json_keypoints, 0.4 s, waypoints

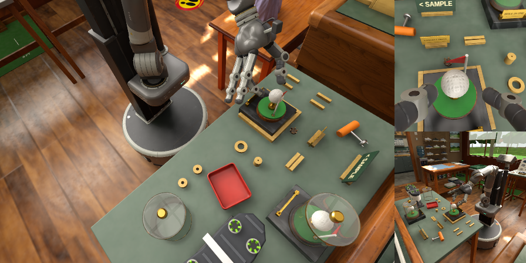R 633 45 999, 68 -22 -70, -28 -96 3, 54, tips 0 -40 176, 30 125 157, 0 38 178, -30 125 157. Base. Camera 787 -382 1501, -37 31 -88, 74 66 -8
{"arm": {"points": [551.8, 71.0, 1083.2, 643.7, 80.5, 998.1, 623.2, 9.4, 1000.2], "thumb": [0.0, -39.7, 176.0], "index": [30.3, 124.8, 156.9], "middle": [0.0, 37.5, 178.2], "ring": [-30.3, 124.7, 157.0]}, "base": [0.0, 0.0, 0.000]}

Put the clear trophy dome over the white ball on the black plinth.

{"arm": {"points": [528.7, -13.9, 1119.7, 618.6, -16.5, 1034.1, 595.9, -76.2, 1035.9], "thumb": [0.0, -34.7, 176.0], "index": [30.3, 124.4, 157.3], "middle": [0.0, 32.5, 178.2], "ring": [-30.3, 124.8, 157.3]}}
